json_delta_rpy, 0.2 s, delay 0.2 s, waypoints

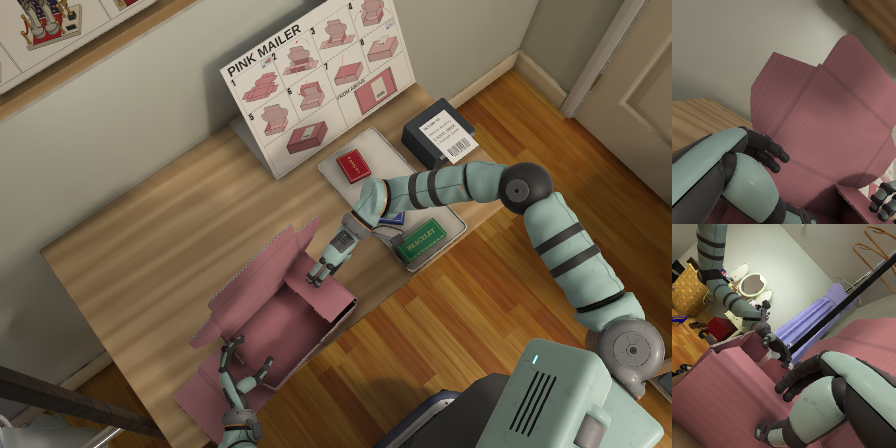R 536 28 935, -4 49 -87, -7 87 49, 34, tips 14 15 105, 18 61 105, 3 62 105. L 507 228 937, 29 -95 -11, -95 -28 -11, 56, tips 11 -4 105, 18 -73 105, 0 -72 106. Base. Camera 217 257 2222, 28 -23 -93, -64 -77 0

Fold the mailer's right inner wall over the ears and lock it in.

{"right": {"position": {"x": 0.5, "y": 0.6, "z": -1.6}, "rotation": {"roll": 0.1, "pitch": 0.0, "yaw": 0.0}, "grip": 0.24, "thumb": {"thumb_x": -2.0, "thumb_y": 4.1, "thumb_z": -1.1}, "middle": {"middle_x": 0.0, "middle_y": -1.5, "middle_z": -0.1}}, "left": {"position": {"x": 0.7, "y": 0.4, "z": -4.7}, "rotation": {"roll": -1.0, "pitch": 1.1, "yaw": -0.1}, "grip": 0.67, "thumb": {"thumb_x": -0.2, "thumb_y": -2.0, "thumb_z": -0.9}, "index": {"index_x": -0.3, "index_y": 1.6, "index_z": 0.0}, "middle": {"middle_x": -4.5, "middle_y": 0.8, "middle_z": -0.3}}}
